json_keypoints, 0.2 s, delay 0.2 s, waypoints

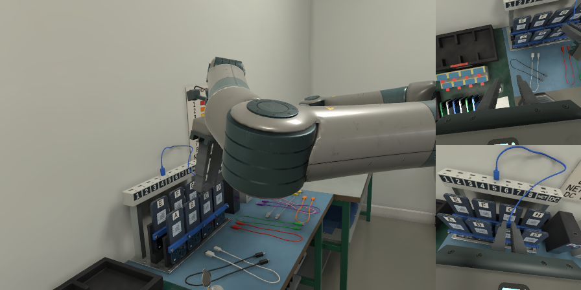R 783 26 193, 79 3 -62, 4 -100 0, 12. L 617 299 317, 27 -1 -96, -4 -100 0, 46. Base. Camera 221 917 566, 49 -85 -21, -87 -49 -5
{"right": {"points": [688.7, 21.7, 267.4, 782.5, 41.7, 193.5, 783.9, 9.8, 193.5]}, "left": {"points": [584.9, 299.4, 433.1, 615.6, 265.7, 317.4, 617.9, 331.6, 317.6]}, "base": [0.0, 0.0, 0.000]}

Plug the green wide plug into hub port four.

{"right": {"points": [667.6, 20.3, 288.9, 759.9, 46.1, 213.5, 761.8, 3.2, 213.4]}, "left": {"points": [551.1, 303.1, 365.6, 607.5, 264.6, 261.5, 613.5, 330.3, 261.4]}, "base": [-0.3, -0.2, 0.001]}
